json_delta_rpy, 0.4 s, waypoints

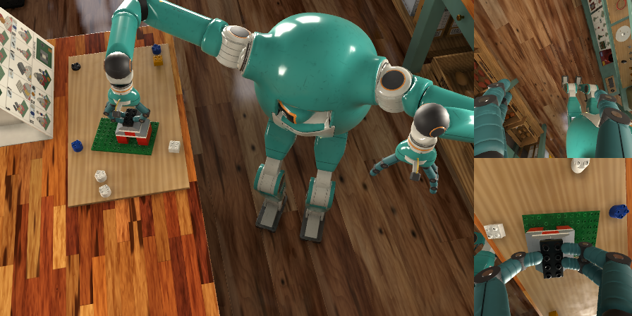R 309 -501 912, 2 -6 -100, 18 -98 7, 25, tips 0 -23 129, 12 19 131, -12 19 131. L 371 296 1032, 1 0 -100, 0 -100 0, 126, tips 0 75 145, 12 -74 147, -12 -74 147. Base. Camera 1152 112 2158, -53 -17 -83, -29 96 -1

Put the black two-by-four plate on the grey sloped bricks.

{"right": {"position": {"x": 0.0, "y": -0.1, "z": -1.9}, "rotation": {"roll": 0.1, "pitch": 0.1, "yaw": 0.0}, "grip": 0.31, "thumb": {"thumb_x": 0.0, "thumb_y": -7.4, "thumb_z": -0.1}, "index": {"index_x": 0.0, "index_y": 9.3, "index_z": -0.1}, "middle": {"middle_x": 0.0, "middle_y": 8.3, "middle_z": -0.1}}, "left": {"position": {"x": 0.1, "y": 0.0, "z": 0.2}}, "base": {"forward": 0.1, "left": 0.1, "turn_left": 0.0}}
